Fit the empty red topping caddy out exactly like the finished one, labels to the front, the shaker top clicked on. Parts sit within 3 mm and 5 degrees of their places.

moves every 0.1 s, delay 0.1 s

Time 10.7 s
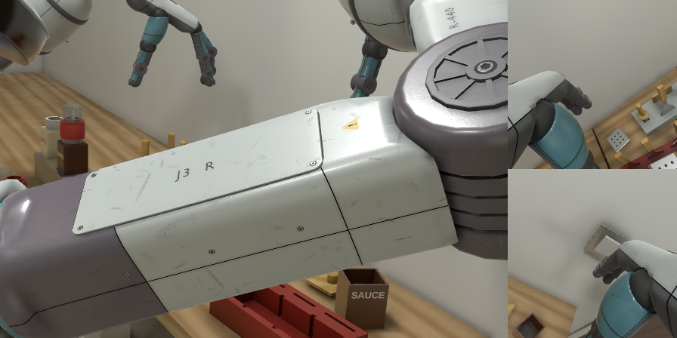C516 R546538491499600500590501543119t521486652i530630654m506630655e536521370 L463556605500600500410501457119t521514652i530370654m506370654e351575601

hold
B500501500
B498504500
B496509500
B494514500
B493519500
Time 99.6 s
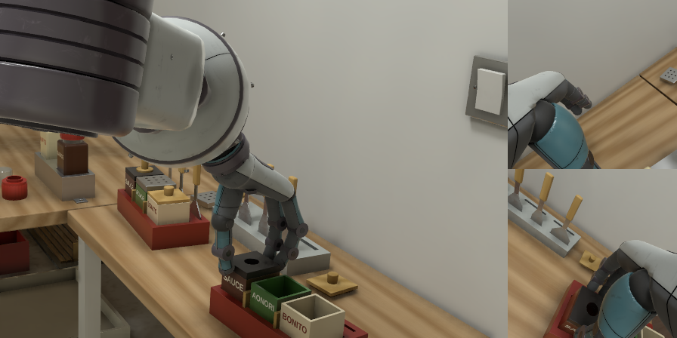C516 R502600501498600500582501558058t523518654i531596655m506596655e466511374 L408556656500600500410500457119t521514652i530370654m506370654e283556642

R500474500t499494499e496487495
R500466500e496484496
R500456500t499500500i499501500e493482495
R499452500e494483496
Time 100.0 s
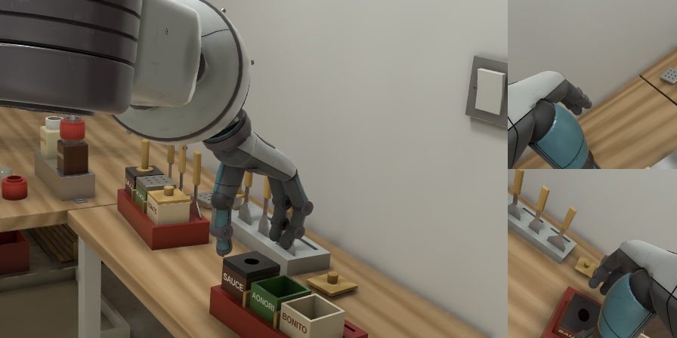C516 R502592501499600500582501558072t522512653i531604654m506604655e464506373 L408556656500600500410501457119t521514652i530370654m506370654e283556642

R501452501e494482496
R500466500
R500488500
R501504501
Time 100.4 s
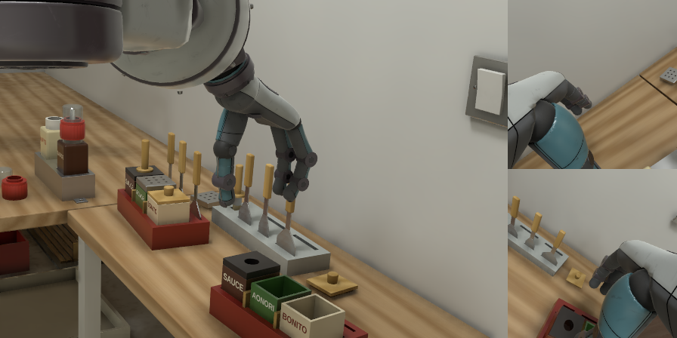C516 R502573501498600500582501558072t521512653i530604654m506605655e462500371 L408556656500600500410500457119t521514652i530370654m506370654e283556642

R501511500
R501506500
hold
hold
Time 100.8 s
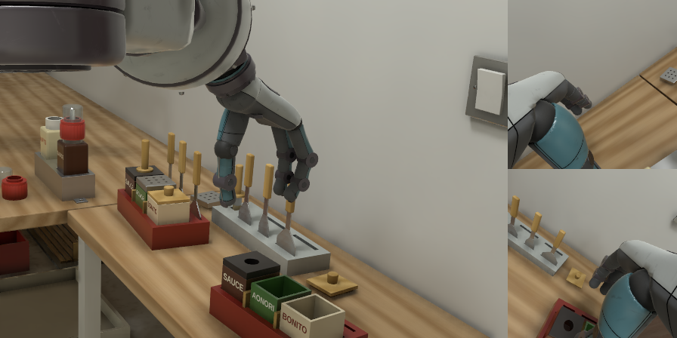C516 R502575501498600500582501558072t521512653i530604654m506605655e462501371 L408556656500600500410500457119t521514652i530370654m506370654e283556642

hold
hold
R500492500t500499500i500501500m500501500
R500484502500499500500t500498500i500502500m500502500
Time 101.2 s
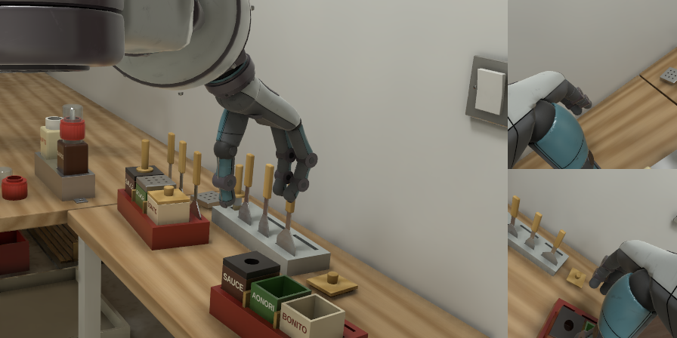C516 R502575501498600500582501558072t521512653i530604654m506605655e462501371 L408556656500600500410501457119t521514652i530370654m506370654e283556642

R498475512500495500500
R495474524500490500500m500501500e507484517
R493481537500485500500e512484525
R492493545500482500500e516488532
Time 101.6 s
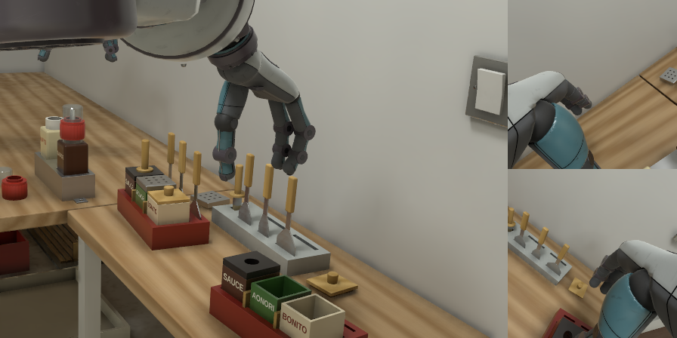C516 R501565507498600500576501565076t521510653i530606654m506606655e463497374 L408556656500600500410501457119t521514652i530370654m506370654e283556642

R492505548500480500500e519496538
R492507549500480500500e519498539
R491510548501480500500e518501539
R491510548501480500500e517502541
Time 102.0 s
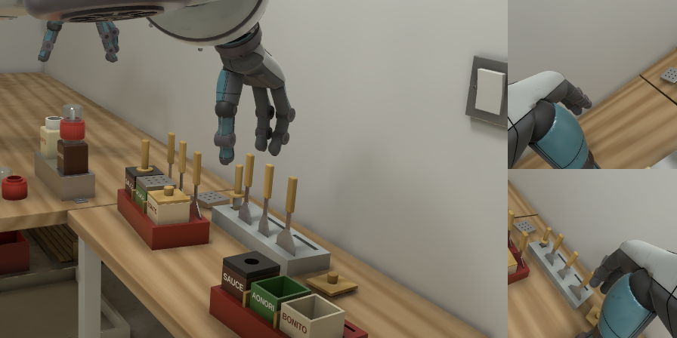C516 R497566526498600499556502583076t521510653i530606654m506606655e470494388 L408556656500600500410500457119t521514652i530370654m506370654e283556642

R491509549501480500500e516503543
R491510549501480500500e515505544
R491510549501481500500
R492509549501481500500
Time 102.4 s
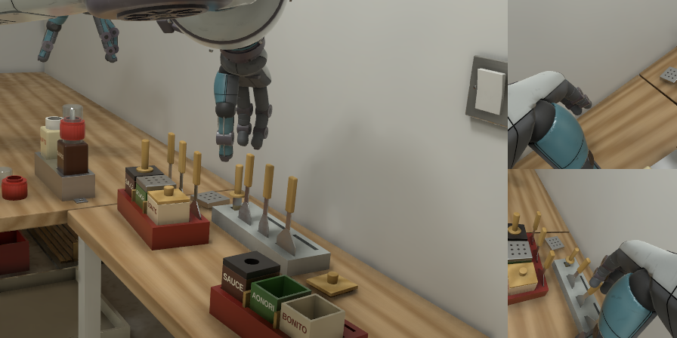C516 R493570546498600499530502595076t521510653i530606654m506606655e477495406 L408556656500600500410500457119t521514652i530370654m506370654e283556642

R491510548501480500500
R492510548501480500500e510519547
R492509548501480500500e508519550
R491509549501481500500e506521552
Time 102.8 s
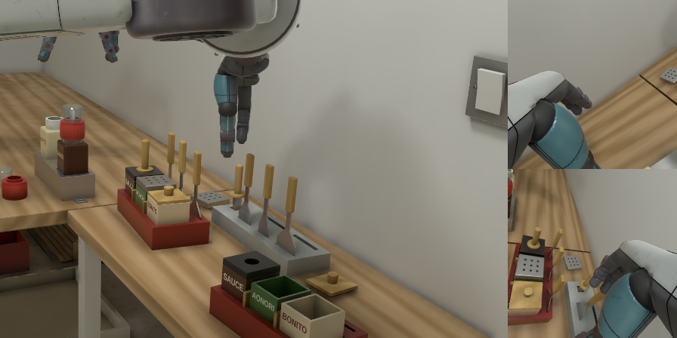C516 R490574565498600499503501600076t521510653i530606654m506606655e482501425 L408556656500600500410500457119t521514652i530370654m506370654e283556642

R491510549501481499500e503523551
R491509548501480499500e500523553
R491509548500480499500
R491511548500480500500
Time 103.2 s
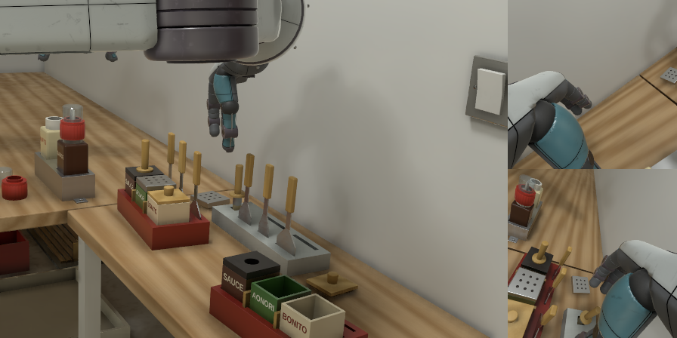C516 R486577585499600499475500597076t521510653i530606654m506606655e483509446 L408556656500600500410500457119t521514652i530370654m506370654e283556642

R492511549500481500500
R492511549501481500500e486522564
R491517548501481499500e481520565
R491524546501481499500e475522565
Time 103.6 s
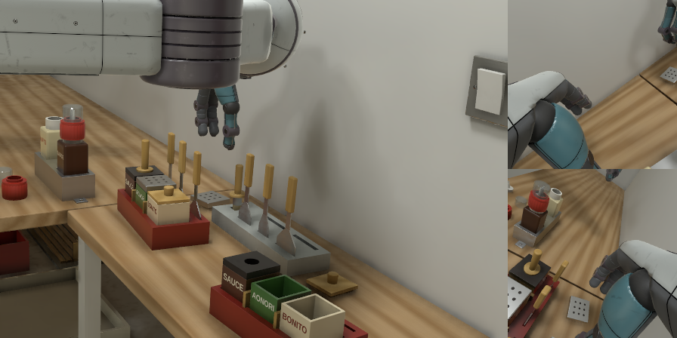C516 R483582605498600499450500587076t521510653i530606654m506606655e480520471 L408556656500600500410500457119t521514652i530370654m506370654e283556642

R493536537500485499500e474527556
R495546526500489499500e477529543
R498553513e485530524
R500548504e491526511
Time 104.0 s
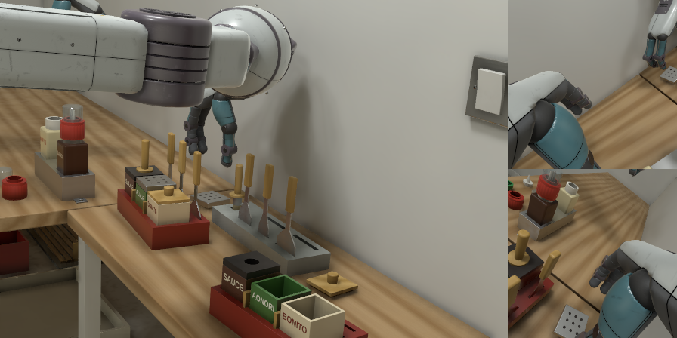C516 R480597618498600499434500575076t521510653i530606654m506606655e470531494 L408556657500600500410500457119t521514652i530370654m506370654e283556642

R501538499500500499500e495520504
R501526499e496514502
R499513500e498507501
Re500502499
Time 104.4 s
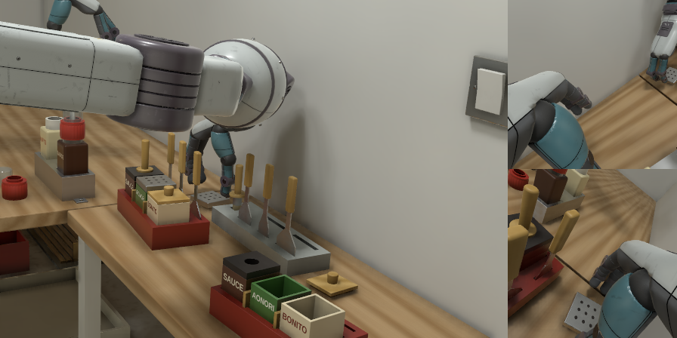C516 R480611618499600499434500575076t521510653i530606654m506606655e467539497 L408556656500600500410500457119t521514652i530370654m506370654e283556642

R500500500
hold
hold
R501505500t500504500i500496500m500496500
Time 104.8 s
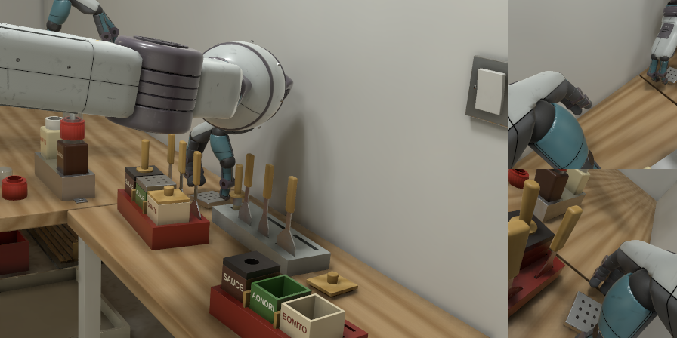C516 R480612618499600499434500575076t521510653i530606654m506606655e467540497 L408556656500600500410501457119t521514652i530370654m506370654e283556642

R501511500i500498500m500499500
R501514499500501500500t500509500i500494500m500497500
R501512499t500501500i500499500
R501508499t500505500i500496500m500497500
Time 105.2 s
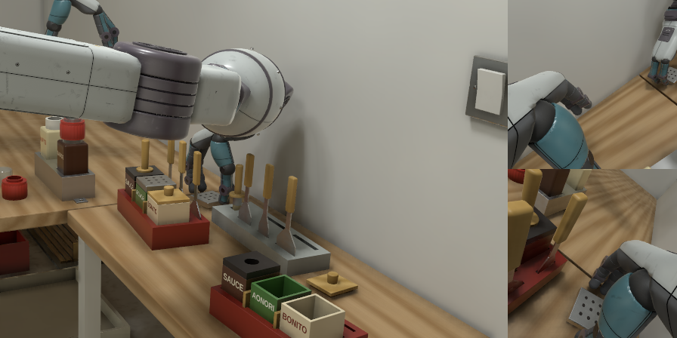C516 R480616618499600499434500575067t522516653i530602654m506604655e466542498 L408556656500600500410500457119t521514652i530370654m506370654e283556642

R500504500t500497500i500501500m500499500
Rt500498500
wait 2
Rt501510500i500494500m500494500
hold
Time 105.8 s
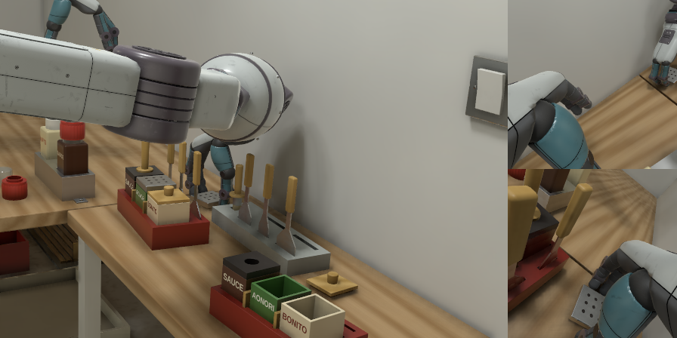C516 R481617618499600499434500575067t521514653i530602654m506602655e466543497 L408556656500600500410501457119t521514652i530370654m506370654e283556642

Ri500494500m500494500
Rt501504500i500494500m500494500
Rt501506500i501495501m500495501
hold
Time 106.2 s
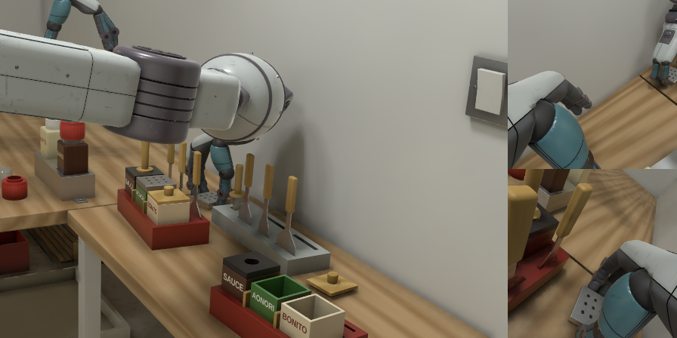C516 R481617618499600499434500575055t523521654i530596655m506596655e466543497 L408556656500600500410501457119t521514652i530370654m506370654e283556642

hold
hold
Rt500507499
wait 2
R500492500
R500482500
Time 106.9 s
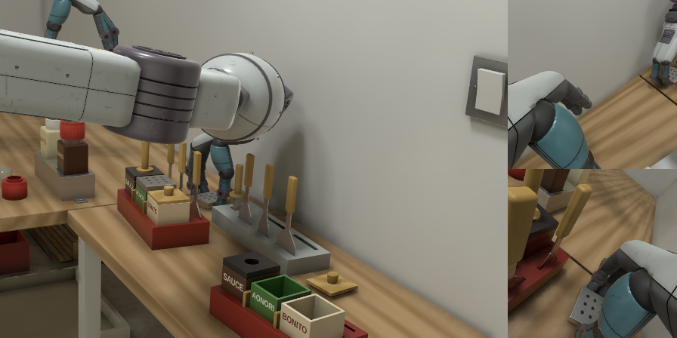C516 R481617618499600499434500575054t523521654i531596656m506596656e466543497 L408556656500600500410501457119t521514652i530370654m506370654e283556642

R500465500e507478495
R499453500e508471494
R500442500e508467494
R500441499e506469495
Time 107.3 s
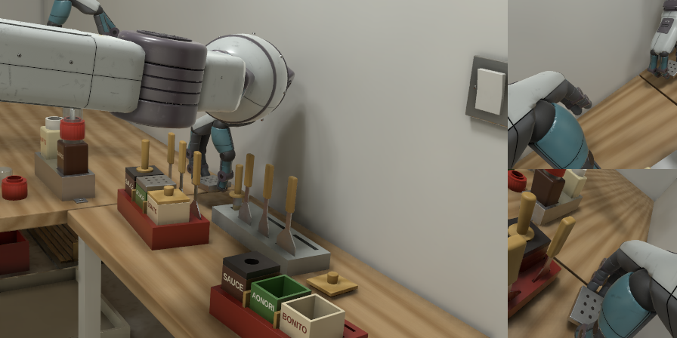C516 R481605618500600499434500575054t523521654i531596656m506596656e468536496 L408556656500600500410500457119t521514652i530370654m506370654e283556642

R500440499e505468496
R501440498500501500500e504468494
R502445488500505500500e511469480
R506452474500509500500e518471462
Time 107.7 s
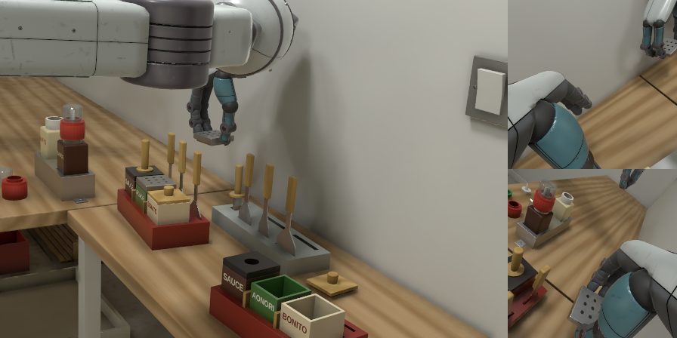C516 R481581618500600499435500576054t523521654i531596656m506596656e471523493 L408556656500600500410500457119t521514652i530370654m506370654e283556642

R510472458500514501500e524479442
R513488447501518501500e525484429
R515504442501521501500e522489423
R514508442501521501500e516490425
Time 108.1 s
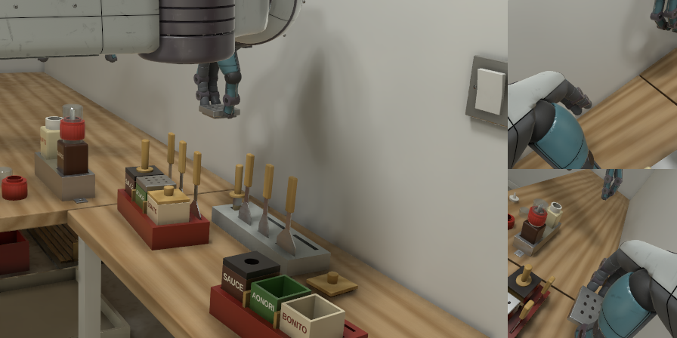C516 R484568604500600499449501586054t523521654i531596656m506596656e479513473 L408556656501600500410501457119t521514652i530370654m506370654e283556642

R513511443500521501500e510489429
R513510444500520501500e506489434
R513511443500520501500e502489437
R513511443500520501500e498487438
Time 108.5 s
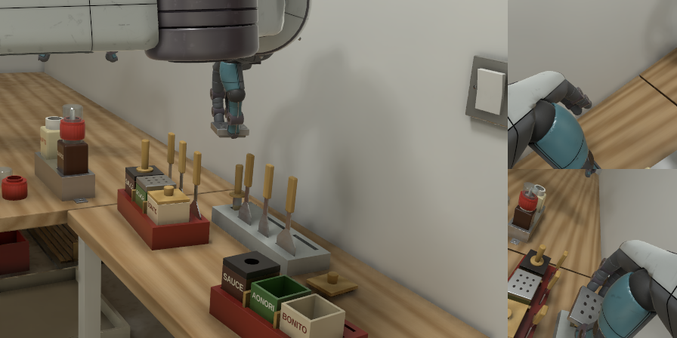C516 R489571583500600500473500596054t523521654i531596656m506596656e484509444 L408556656501600500410501457119t521514652i530370654m506370654e283556642

R513508443500521500500e494484439
R513511443499521501500e492489443
R513511443499520501500e490492446
R513510444500520500500e488494448
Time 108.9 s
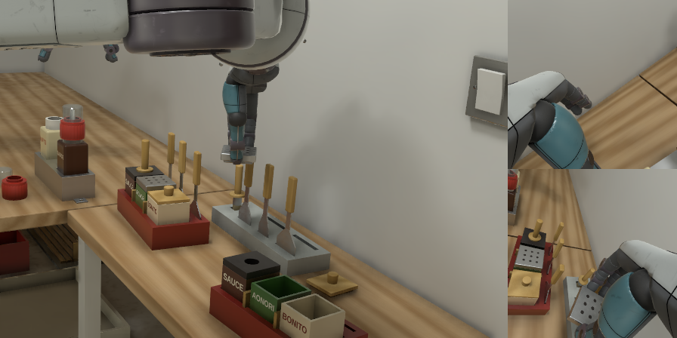C516 R495576557499600500506500600054t523521654i531596656m506596656e482504419 L408556656501600500410501457119t521514652i530370654m506370654e283556642

R513511444500520500500e486496449
R513510444499521500500e484497449
R513509443499521500500e483502453
R513511443499520500500e482506454
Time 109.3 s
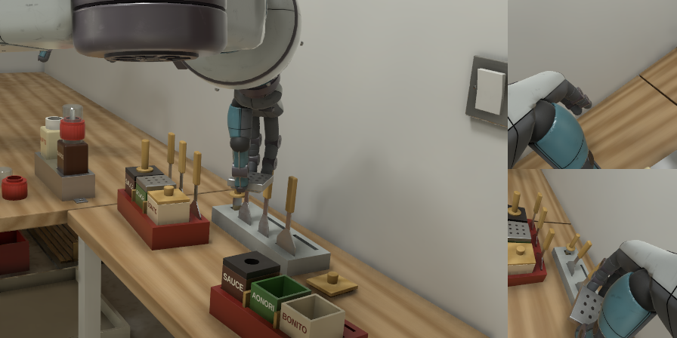C516 R500580535499600501534499594054t523521654i531596656m506596656e476502398 L408556656501600500410501457119t521514652i530370654m506370654e283556642

R513511444499520500500e480508454
R514510444499521500500e479509457
R513509444500521500500e477509458
R512514444499520500500e477512460
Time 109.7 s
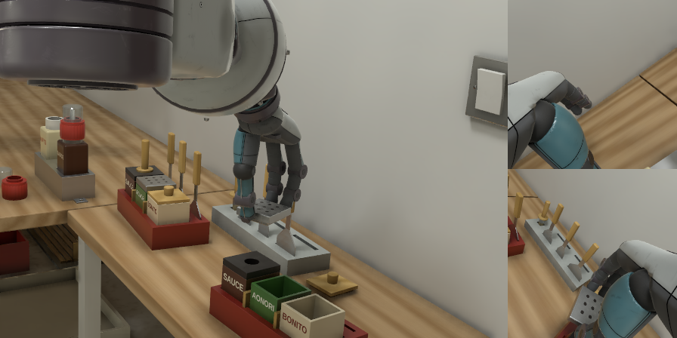C516 R505584515500600500556500583054t523521654i531596656m506596656e468505379 L408556656501600500410501457119t521514652i530370654m506370654e283556642

R512516447499519500500e478513465
R512519454499517500500e481513471
R508521471499511500500e489510483
R503521486499505500500e497508496
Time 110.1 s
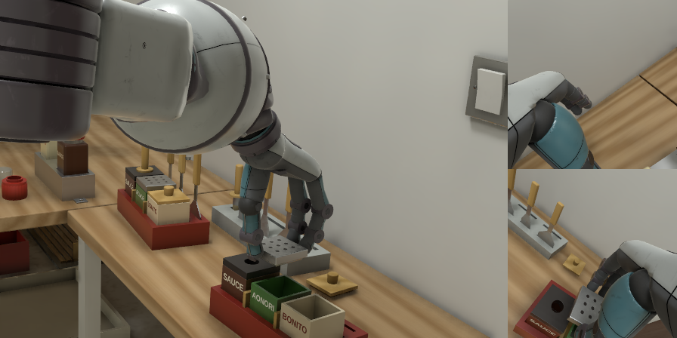C516 R510590493500600501577500564054t523521654i531596656m506596656e459510364 L408556656501600500410501457119t521514652i530370654m506370654e283556642

R501513498e501504501
Re501500501
hold
hold
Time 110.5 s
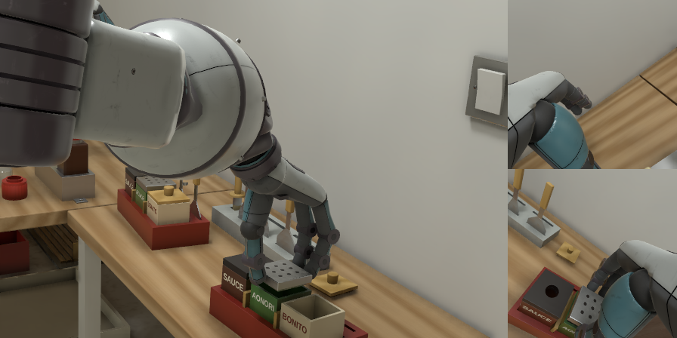C516 R511596487500600500581500558054t523521654i531596656m506596656e458512363 L408556656500600500410500457119t521514652i530370654m506370654e283556642

hold
R500501499500500499500
R500502499500500498500
R500503499
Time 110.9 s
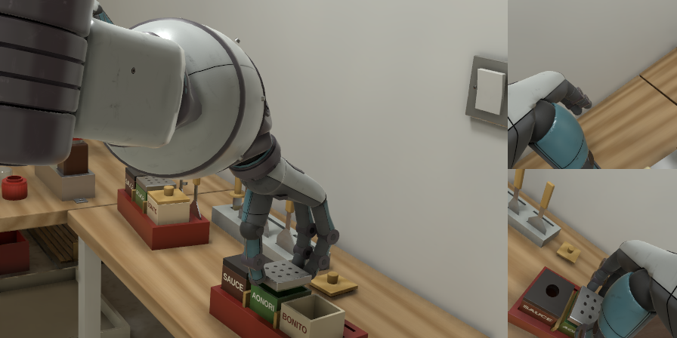C516 R511596487500600500581500559054t523521654i531596656m506596656e458512363 L408556656500600500410501457119t521514652i530370654m506370654e283556642

R500503500
R500503500
R500504500
R500504500
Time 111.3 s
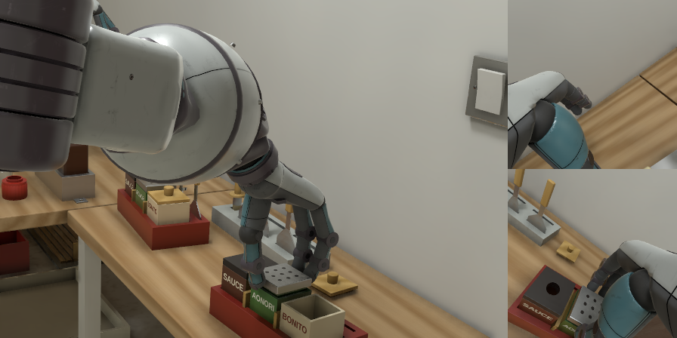C516 R511598487501600500581499559054t523521654i531596656m506596656e458513363 L408556656500600500410501457119t521514652i530370654m506370654e283556642

R500503500
R500502500
hold
hold
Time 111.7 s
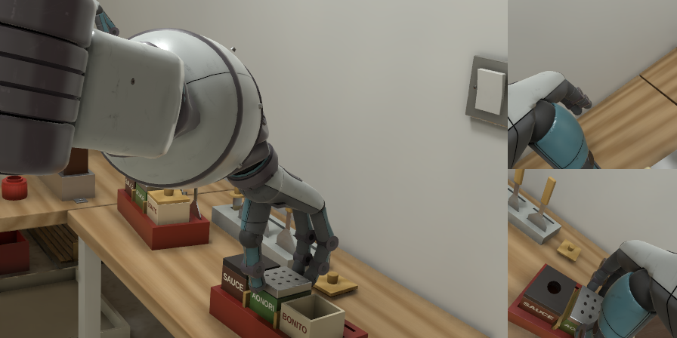C516 R511599487502600500581499559054t523522654i531596656m506596656e458514363 L408556656500600500410501457119t521514652i530370654m506370654e283556642

Rt499505499i499492498m500494498
R500502500t500517497i499485497m500491497
R500504500t501529494i499478495m500487496
R500505500t502534492i500478495m500488496
R500507499
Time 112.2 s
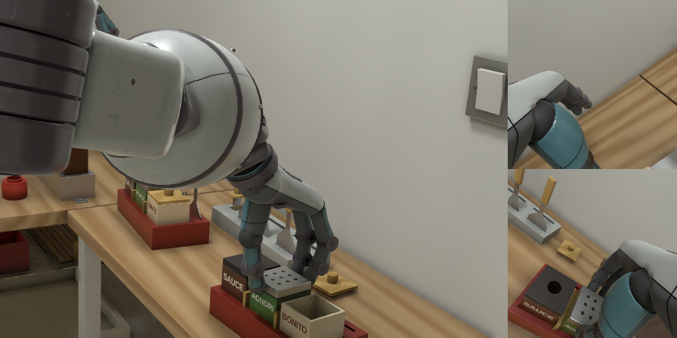C516 R511599487502600500581499559052t522521653i530594655m505594655e458514363 L408556656500600500410501457119t521514652i530370654m506370654e283556642

R500509499m501488497
R500511499
R500512499
hold
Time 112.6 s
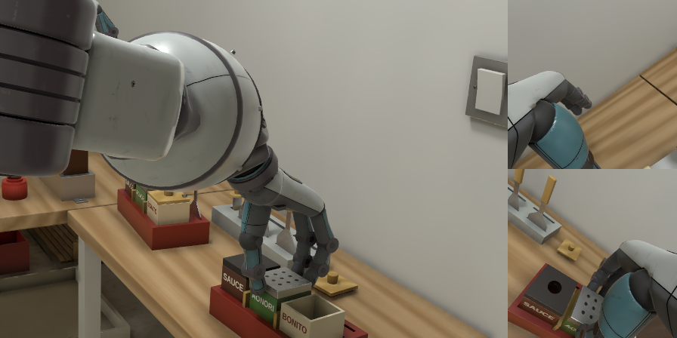C516 R512600487502600500581499559052t522522653i530594655m506594655e458514364 L408556656501600500410501457119t521514652i530370654m506370654e283556642

hold
R500508499
R499504499
R499501499
R500497499
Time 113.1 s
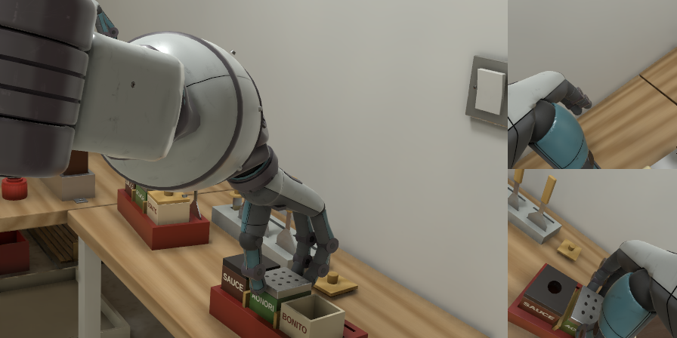C516 R511600487501600500581499558052t522522653i530594655m506594655e458514364 L408556656501600500410501457119t521514652i530370654m506370654e283556642

R500495499
R500494499
R499495500
hold
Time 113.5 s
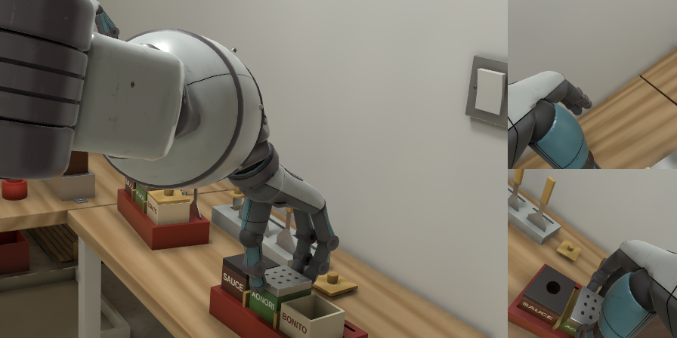C516 R511598487501600500581499559052t522521653i531593655m506594655e458514363 L408556656500600500410501457119t521514652i530370654m506370654e283556642

hold
hold
R501502501
R501504502e502497502
R500505501
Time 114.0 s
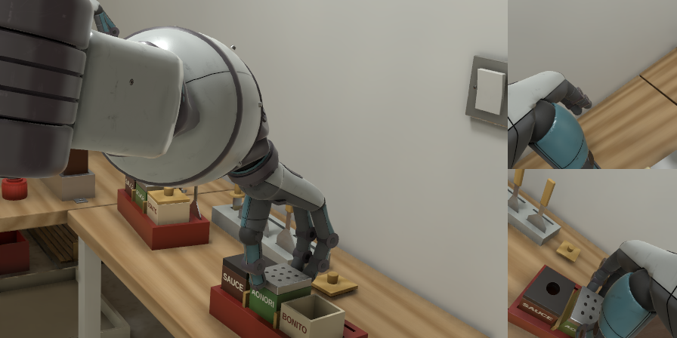C516 R511598487501600500581499559052t522521653i531593655m506594655e458514363 L408556656500600500410501457119t521514652i530370654m506370654e283556642

R500503501
R500502500
R500500500
hold
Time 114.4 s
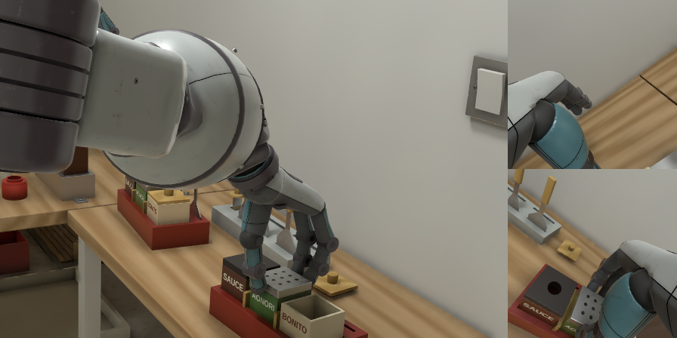C516 R512599487501600500581499559052t522521653i531593655m506594655e458513364 L408556656500600500410500457119t521514652i530370654m506370654e283556642

hold
Rt501517497i499489498m500493498
Rt500501500i500499500m500499500
Rt500499500i500501500m500501500
hold
Rt500500499i500501500m500501500
R500498500t500499500i500501500m500501500
